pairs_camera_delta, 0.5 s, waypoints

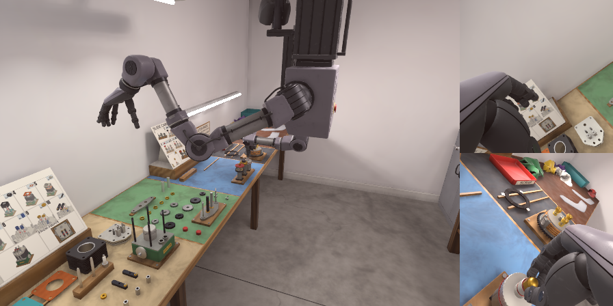R 123 12 1900, 0 94 34, 8 -34 94, 8, tips 14 34 124, 21 59 125, 5 55 125, -12 43 56, -28 40 51. L -378 -104 996, 0 94 35, 93 13 -35, 96, tips 15 12 123, 26 -105 124, 5 -106 125, -16 -106 122, -40 -102 103. Base. Camera 1618, 0 -94 -35

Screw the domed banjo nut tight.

R: position x=-3 y=-1 z=+1 rotation rx=+0.0 ry=+18.9 rz=+7.4 grip=-8 thumb thumb_x=+8 thumb_y=+29 thumb_z=-13 index index_x=-1 index_y=-17 index_z=-7 middle middle_x=+0 middle_y=-13 middle_z=-7 ring ring_x=+0 ring_y=+0 ring_z=+0 little little_x=+0 little_y=+0 little_z=+0 | L: position x=-1 y=-1 z=+0 thumb thumb_x=+0 thumb_y=+0 thumb_z=+0 | base forward=+0 left=+0 turn_left=+0.0
